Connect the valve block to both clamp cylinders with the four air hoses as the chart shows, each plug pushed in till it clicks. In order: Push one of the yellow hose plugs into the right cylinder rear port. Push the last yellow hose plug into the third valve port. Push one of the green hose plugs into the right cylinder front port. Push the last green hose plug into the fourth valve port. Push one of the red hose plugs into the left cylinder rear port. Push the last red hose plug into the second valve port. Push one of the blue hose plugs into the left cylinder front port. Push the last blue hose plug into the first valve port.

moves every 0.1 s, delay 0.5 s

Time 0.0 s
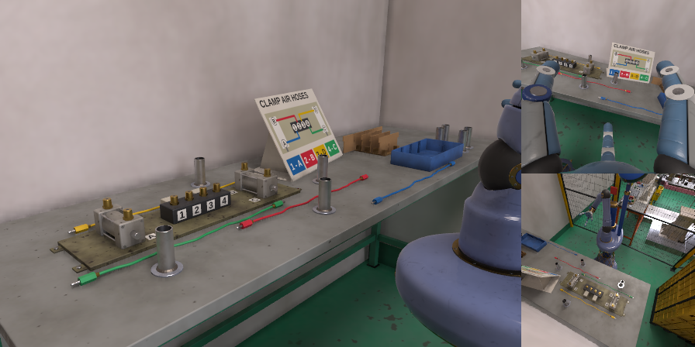C517 R637533480420507560559531575142t500418647i571541647m429541647e635469424

hold
R500497500
R500491500e500491500
R500482500e500482500
R500476500e499477500
R500474500e496477501
R500476500e498478501
R500478500e500479500
R500482500e503480499
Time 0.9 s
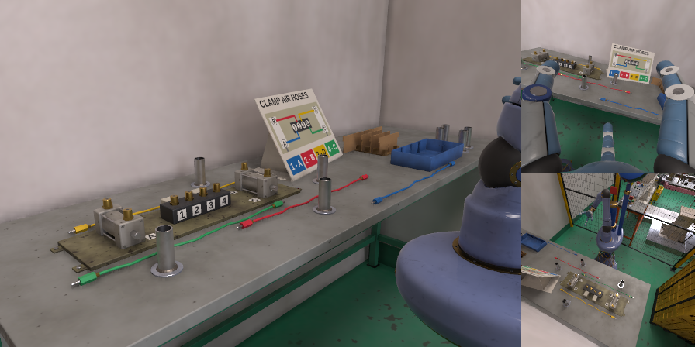C517 R637530480420507560559531575142t500418647i571541647m429541647e635468424

R500489500e506484498
hold
hold
hold
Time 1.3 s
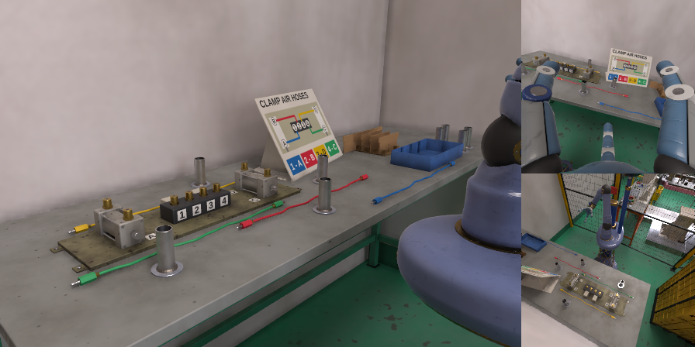C517 R637520480420507560559531575142t500418647i571541647m429541647e634458425

hold
hold
B502501500
B508503500
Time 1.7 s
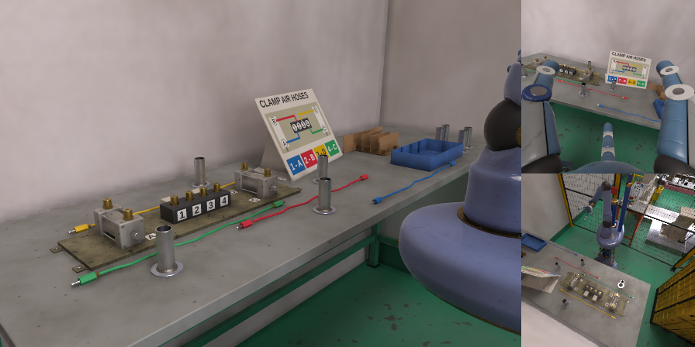C517 R637516480420507560559531575142t500418647i571541647m429541647e636452424

B517506500
B527510500
B534513500
B540515500
B546517500
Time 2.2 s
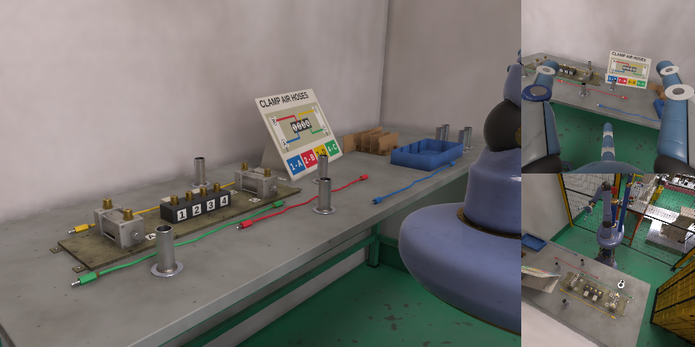C517 R637516480420507560559531575142t500418647i571541647m429541647e635452424

B549518500
B550519500
B549519499
B547518499
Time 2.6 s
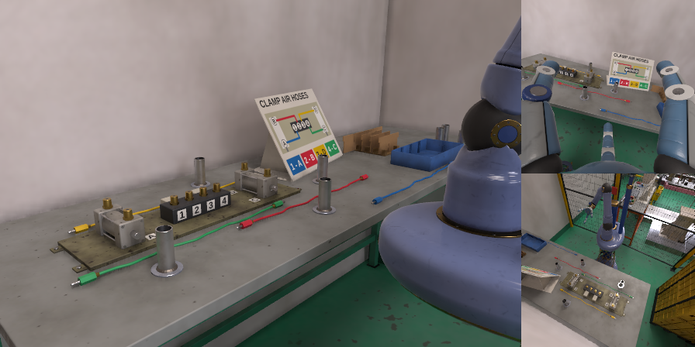C517 R626516482420507560559531575142t500418647i571541647m429541647e624452426

B543516500
B537514500
B528511500
B520508500
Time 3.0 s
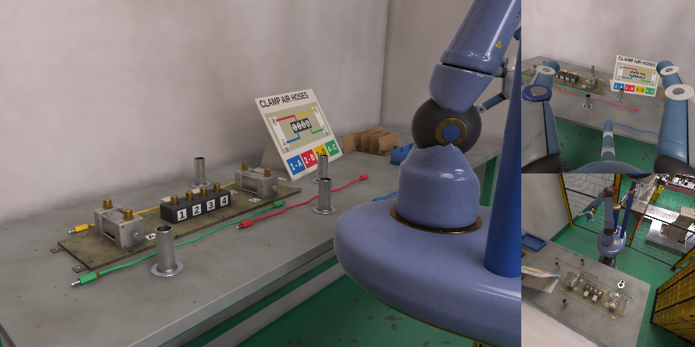C517 R605516487420507560559531575142t500418647i571541647m429541647e603452431

B510504500
hold
hold
hold
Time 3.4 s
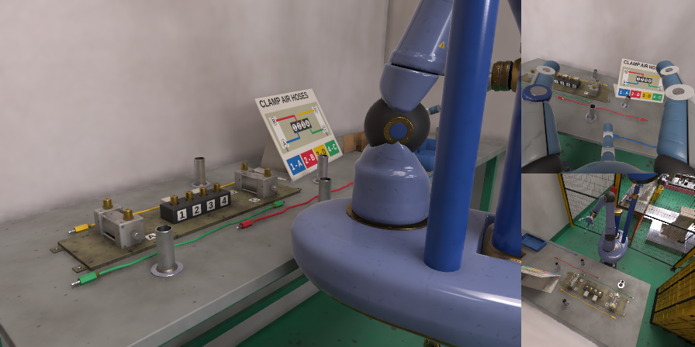C517 R586516490420507560559531575142t500418647i571541647m429541647e584452434

hold
hold
R499500501500499499500
R493503506499493496500t500506500i495497500m505497500
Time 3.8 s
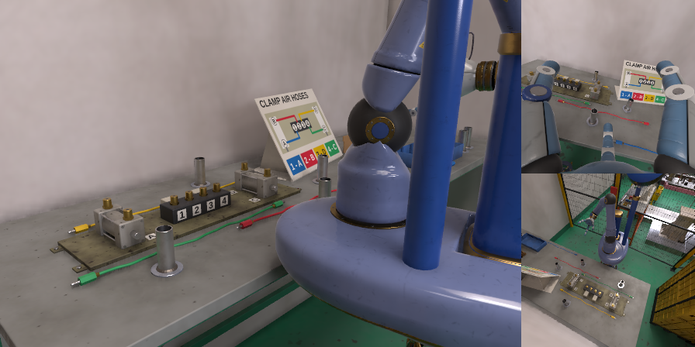C517 R580516491420507560559531575142t500418647i571541647m429541647e578452435

R486506512498486492500t500512500i490494500m510494500e499500515
R479508518497478487500t500511500i490494500m510494500e497500522
R475509522497473484500t500509499i491495499m509495499
R474509521498471482500t500506500i491495500m509495500
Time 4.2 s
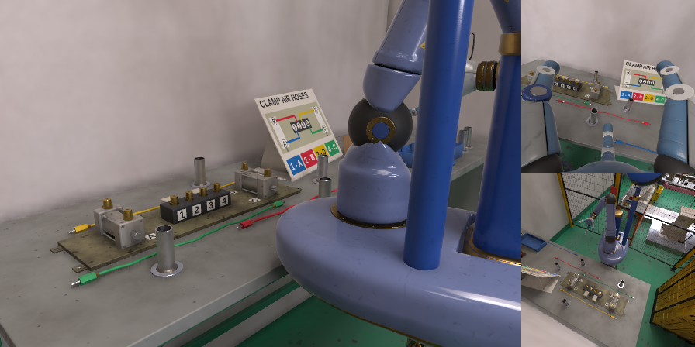C517 R580516491420507560559531575142t500418647i571541647m429541647e578452435

R475509520499470482500t500505500i490495500m510495500
R476508519499469481500t500506500i490494500m510494500
R477508519500470482500t500507500i490494500m510494500
R477507518502470482500t500508500i490494500m510494500
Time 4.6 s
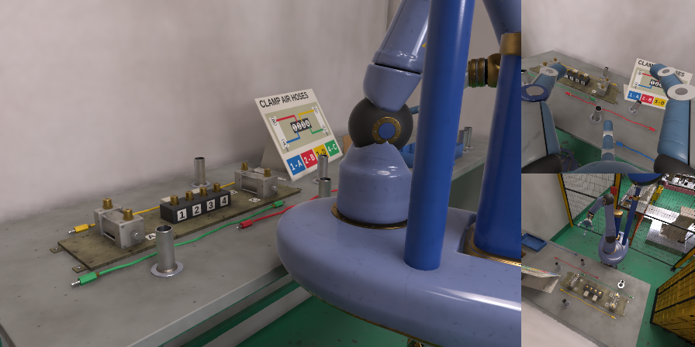C517 R575518495411518543546527584126t500429647i562535647m438535647e578452441

R478507517502470482500t500508500i490494500m510494500
R478507516503470482500t500508500i490494500m510494500
R477508515504469483500t500508500i490494500m510494500e498507524
R477508514505469484500t500509500i489494500m511494500
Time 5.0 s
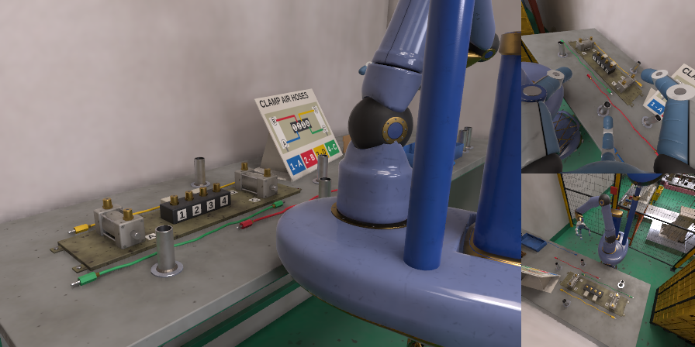C517 R565523503410543501511522597105t500436647i551529647m449529647e578453449

R478507514505469484500t500510500i489494500m511494500
R478507513506469484500t500512500i490494500m511494500
R478508513507469485500t500512500i495497500m505497500
R479508512507468485500t500512500i496498500m504498500
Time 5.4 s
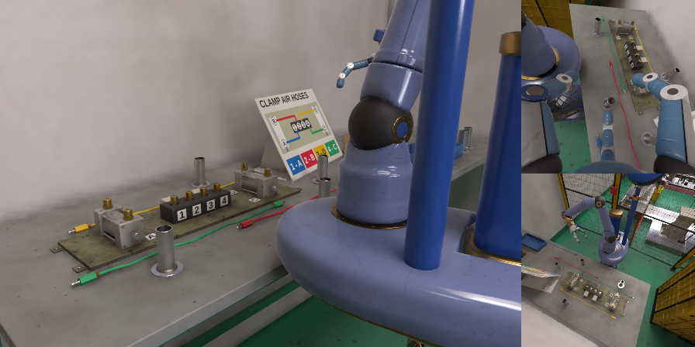C517 R556527509432565465473522594080t500446647i539523647m461522647e578455459

R478509512507468486500t500509500i499499500
R478509511508468486500t500508497i487492495m513492495
R479509511508468487500t500502500i499499500m501499500e478504514
R479509510508468487500t500504499i496498498m504498498e479504512
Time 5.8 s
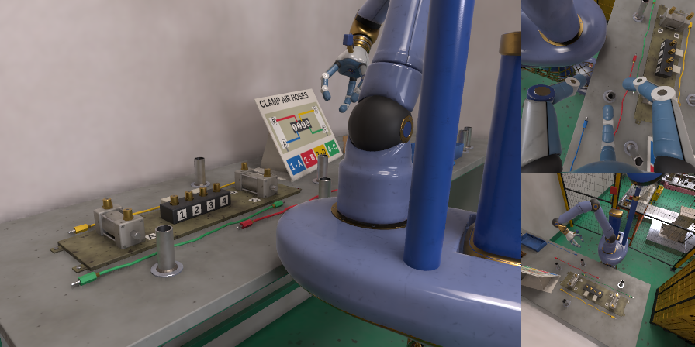C517 R548531515471580447438527574054t500458647i527516647m473516647e574458471

R479510511509467487500t500512497i489494495m510494495e478503509
R479510511510466488500t500502501i503502501m496502501
R479510511509467489500
R479511511509467489500
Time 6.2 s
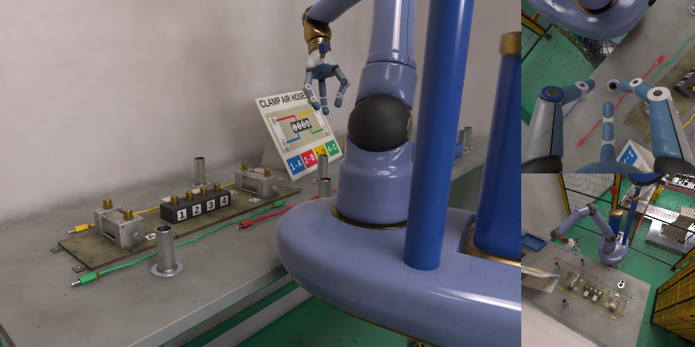C517 R541535521513587452417536542037t500471646i522512646m479513646e565461480

R479512512510467489500
R478512512510467490500t500499500e485500499
R478513513510467490500e487501501
R477515515510467491500e487502502
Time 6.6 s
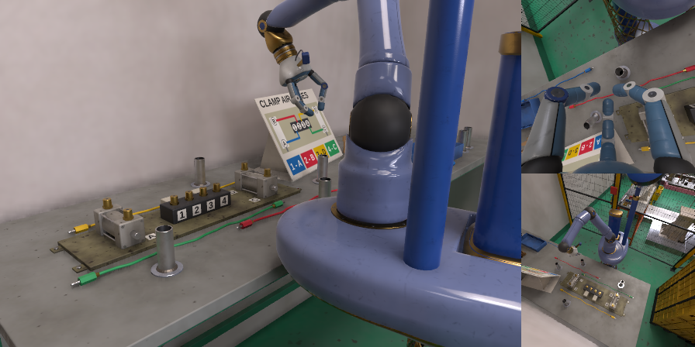C517 R532539527547585477413549505019t500479644i514508643m486508643e556462484

R473518518510469491500
R465523526507478494500
R456527534503489498500
R451532540501496499500e464546537
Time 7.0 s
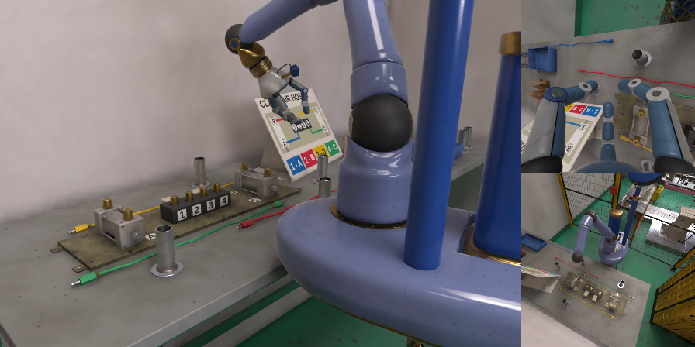C517 R523543534562577515428564473036t500474647i522513646m477513646e548463485

R451536541t500497500i503502500m498502500e460553533
R454539541501499500500t500493500i507504500m494504500e459555525
R458542541t500493500m494504500e459556518
R469542535e467551512
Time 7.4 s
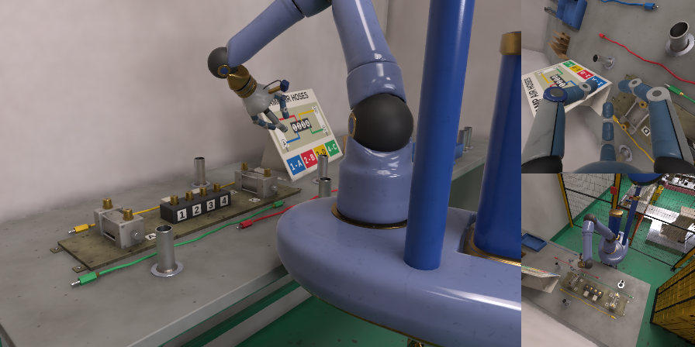C517 R510550543557565550451576457036t500474647i522513646m477513646e540467489

R480539527e476543507
R492530518e488529504
R500522511
R503512506
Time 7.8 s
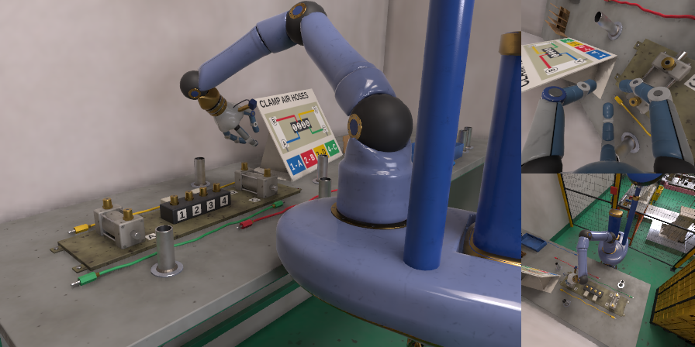C517 R489564560556564552454576455041t500471647i525514646m475514646e522489503

R502506502
hold
R501501500
hold
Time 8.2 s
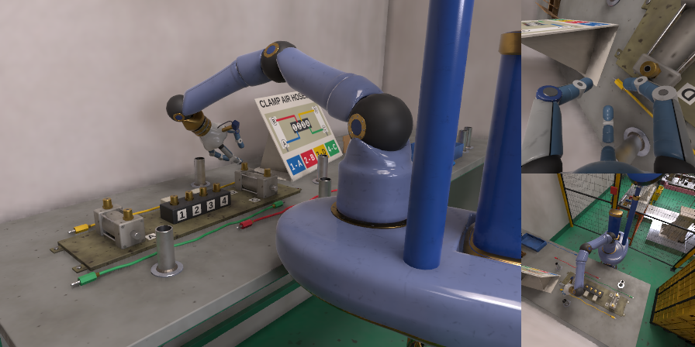C517 R479580572556564552454577456051t500466647i529517646m471517646e510508507

hold
hold
R503503506500503501500t500505500i496498500m504498500
R506507512500506501500
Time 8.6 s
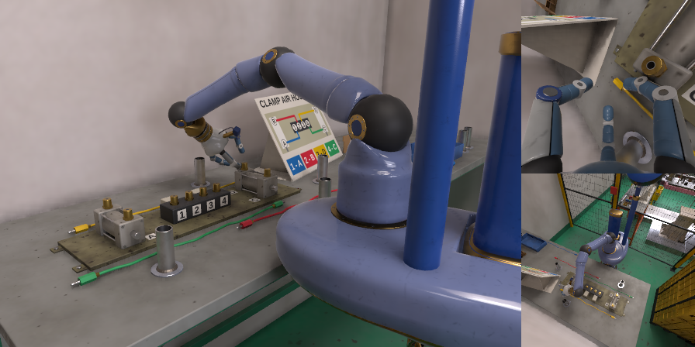C517 R479583574556564553454577456051t500466647i529517646m471517646e510510507

R508516516500507500500t500505500i496498500m504498500
R508523515500507500500t500501500i499499500m501499500
R506525511501505500500t500508498i491495497m509495497
R505523507t500502500i498499500m501499500
R503518503t500505498i494497498m506496498
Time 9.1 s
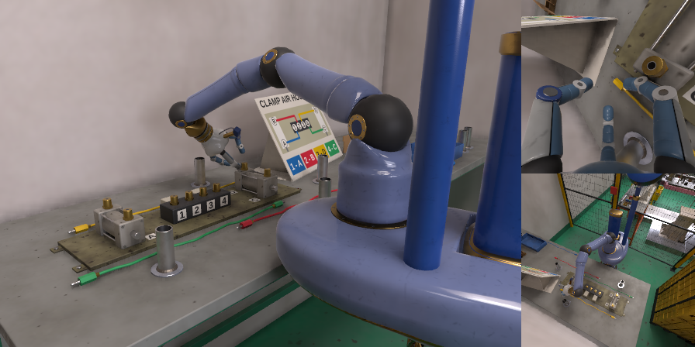C517 R480584575556564552453577456050t500467647i529516646m471517646e510511507

R502511502t500498501i502501502m498501502
R501506501
hold
hold
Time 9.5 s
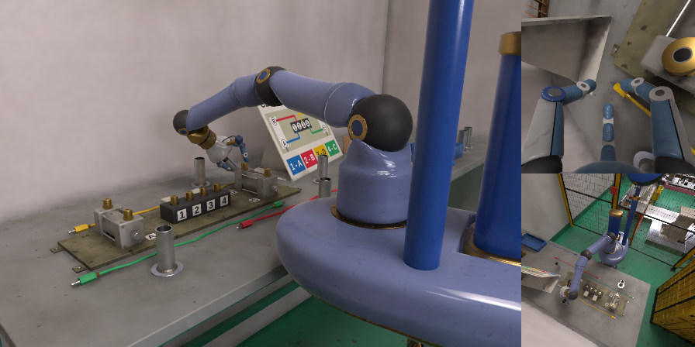C517 R483592580561564546448576461040t500472646i524514646m476514646e506522508

Ri501501500
R500500500
R500502500
R500504500
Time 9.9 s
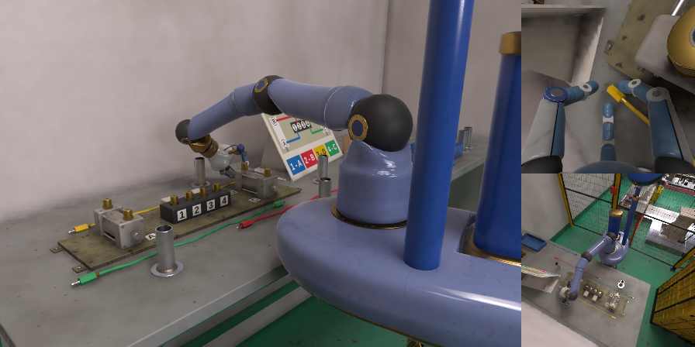C517 R484598581561564546449577462035t500475646i522513646m478513646e506526508

R500505500
R500499500i502503501
Ri502505501
Ri502505501
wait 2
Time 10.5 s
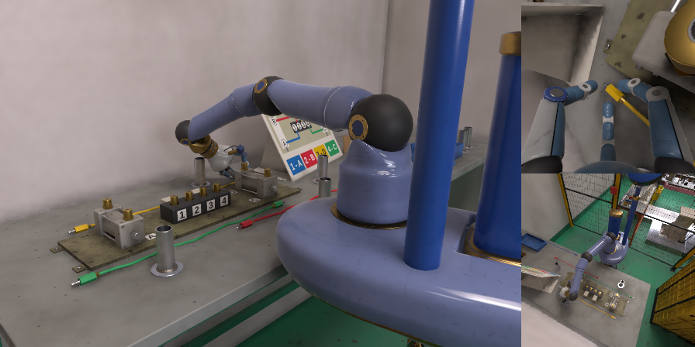C517 R484598581561564546448577462035t500474647i522510646m477513647e506527508

hold
R499504496t500502500i498500500m503498499
R499508493500499500500t500505498i494497498m507496497
R499511494t500509497i491496496m512493495
R500512498t500499500i503506502m499501500
R500509500t500499501i503508504m498501502
